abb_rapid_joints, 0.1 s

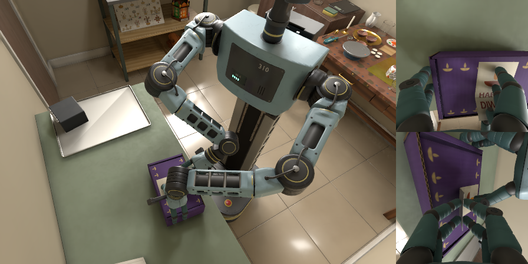R joints 83 -2 -118 99 -135 98 -42, 436 -4 901, 65 -33 -69, 62 -30 73, 0, tips 18 -8 132, 19 8 131, -19 7 131, -19 -9 131. L joints 76 15 -94 69 -96 73 -62, 521 28 878, -1 -11 -99, -45 -89 10, 111, tips 19 66 131, 19 -61 132, -19 -62 132, -19 67 130. Torso joints 748. Base. Camera 731 248 1723, -48 -34 -81, -65 76 7
T_ROB_R: MoveAbsJ [83.0,-2.2,-118.0,99.3,-135.3,98.4,-42.2], vmax, fine, tool0;
T_ROB_R: g_MoveTo 0.0;
T_ROB_R: Set_thumb [18.3,-7.8,131.6];
T_ROB_R: Set_index [18.6,8.1,130.9];
T_ROB_R: Set_middle [-18.6,7.2,130.8];
T_ROB_R: Set_ring [-18.6,-8.7,131.5];
T_ROB_L: MoveAbsJ [75.7,15.1,-94.3,69.3,-96.0,73.0,-61.9], vmax, fine, tool0;
T_ROB_L: g_MoveTo 111.2;
T_ROB_L: Set_thumb [18.9,66.1,130.9];
T_ROB_L: Set_index [18.6,-61.3,131.9];
T_ROB_L: Set_middle [-18.6,-61.6,132.1];
T_ROB_L: Set_ring [-18.6,66.9,130.5];
Set_torso [748.4];
Set_base [0.0,0.0,0.0];

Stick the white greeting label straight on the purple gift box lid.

T_ROB_R: MoveAbsJ [83.4,1.7,-114.7,100.3,-131.7,94.0,-45.9], vmax, fine, tool0;
T_ROB_R: g_MoveTo 9.1;
T_ROB_R: Set_thumb [18.3,-14.4,131.1];
T_ROB_R: Set_index [18.6,13.1,130.9];
T_ROB_R: Set_middle [-18.6,12.7,130.8];
T_ROB_R: Set_ring [-18.6,-14.8,130.9];
T_ROB_L: MoveAbsJ [75.7,14.1,-95.5,68.9,-97.4,73.0,-60.6], vmax, fine, tool0;
T_ROB_L: g_MoveTo 111.1;
T_ROB_L: Set_thumb [18.9,65.1,131.1];
T_ROB_L: Set_index [18.6,-63.1,131.7];
T_ROB_L: Set_middle [-18.6,-63.3,132.0];
T_ROB_L: Set_ring [-18.6,64.4,131.5];
Set_base [0.1,0.1,0.0];
